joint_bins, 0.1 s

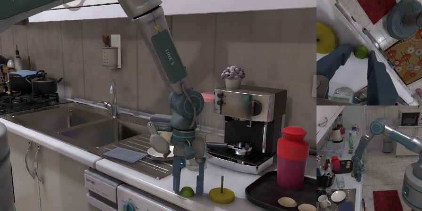R joints 24 61 92 3 29 -62, 551 -228 19, -4 4 -100, -57 82 6, 46. Torso joints 379. Camera -115 -745 439, 73 65 -21, 67 -74 0

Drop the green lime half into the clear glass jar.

128 128 128 128 128 128 131 128
